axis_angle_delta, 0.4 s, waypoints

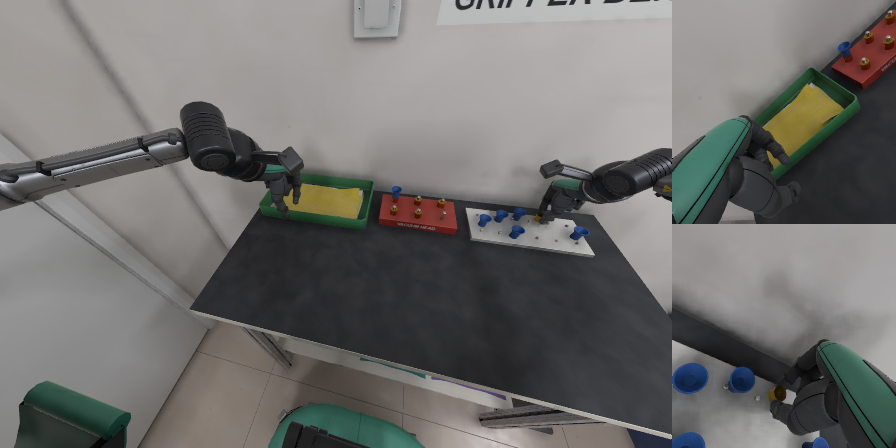R 675 -363 26, -1 -1 -100, 98 -18 -1, 2, tips 15 35 124, 15 61 125, 7 44 68, -10 40 60, -21 39 55. L 493 217 129, 0 0 -100, -99 12 0, 12, tips 15 -27 124, 15 -66 126, 6 -43 74, -10 -40 66, -21 -39 60. Base. Head 14 35. Camera 173 22 445, 65 20 -73, 24 -97 -5

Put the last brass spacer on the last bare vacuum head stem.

right position: 0.0 0.0 0.7; gripper: 0.0; thumb: 0.2 1.5 -0.6; index: 0.3 -1.6 -0.5; middle: 0.0 0.0 -0.3; ring: 0.0 0.1 -0.3; little: 0.0 0.1 -0.3
left gripper: 1.2; thumb: 0.0 0.0 0.0; index: 0.0 0.0 -0.1; middle: 0.0 0.0 0.0; ring: 0.0 0.0 -0.1; little: 0.0 0.0 0.0
base: 0.0 0.0 0.0
